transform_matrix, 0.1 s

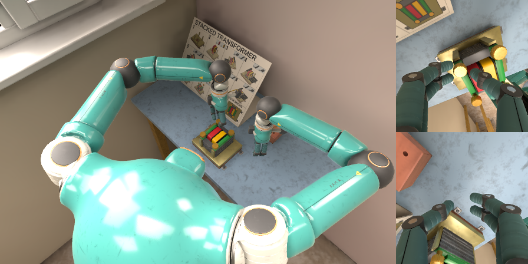R 402 -178 75, -1 0 -100, -94 -34 1, 25, tips 0 -22 145, 12 21 147, -12 20 146. L 443 -8 113, -11 -3 -99, -79 -60 10, 26, tips 0 22 145, 12 -22 147, -12 -21 146. Base. Camera -96 -183 916, 48 24 -84, 37 -93 -6
right matrix: 0.342 -0.939 -0.009 0.402 -0.940 -0.342 -0.001 -0.178 -0.002 0.008 -1.000 0.075; gripper: 0.025; thumb: 0.000 -0.022 0.145; index: 0.012 0.021 0.147; middle: -0.012 0.020 0.146
left matrix: 0.603 -0.790 -0.107 0.443 -0.796 -0.604 -0.031 -0.008 -0.040 0.104 -0.994 0.113; gripper: 0.026; thumb: 0.000 0.022 0.145; index: 0.012 -0.022 0.147; middle: -0.012 -0.021 0.146
base: 0.000 0.000 0.000

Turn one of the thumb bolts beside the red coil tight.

right matrix: 0.343 -0.939 -0.008 0.402 -0.939 -0.343 -0.001 -0.178 -0.002 0.008 -1.000 0.076; index: 0.012 0.020 0.147; middle: -0.012 0.021 0.146
left matrix: 0.915 -0.388 -0.108 0.444 -0.393 -0.919 -0.028 -0.008 -0.089 0.068 -0.994 0.114; gripper: 0.027; index: 0.012 -0.021 0.147; middle: -0.012 -0.021 0.147
